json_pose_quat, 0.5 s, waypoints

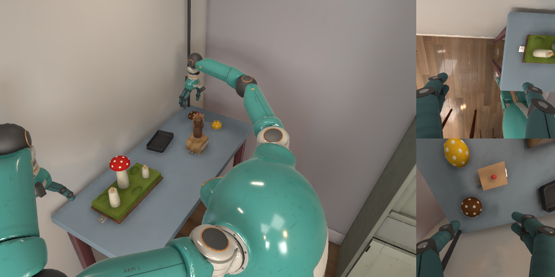R 567 -553 125, 12 -3 -99, 21 98 -1, 91, tips 0 -54 146, 12 53 147, -12 54 147. L 432 348 280, 1 0 -100, 0 -100 0, 126, tips 0 75 145, 12 -74 147, -12 -74 147. Base. Camera -100 548 865, 36 -71 -61, -88 -48 5
{"right": {"position": [0.567, -0.553, 0.125], "rotation": [0.060, 0.103, 0.993, -0.010], "gripper": 0.091, "thumb": [0.000, -0.054, 0.146], "index": [0.012, 0.053, 0.147], "middle": [-0.012, 0.054, 0.147]}, "left": {"position": [0.432, 0.348, 0.280], "rotation": [0.002, 1.000, -0.001, 0.005], "gripper": 0.126, "thumb": [0.000, 0.075, 0.145], "index": [0.012, -0.074, 0.147], "middle": [-0.012, -0.074, 0.147]}, "base": [0.000, 0.000, 0.000]}

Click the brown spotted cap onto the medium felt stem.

{"right": {"position": [0.571, -0.601, 0.070], "rotation": [0.069, 0.163, 0.984, -0.010], "thumb": [0.000, -0.055, 0.146], "index": [0.012, 0.054, 0.147]}, "left": {"position": [0.432, 0.349, 0.279]}}
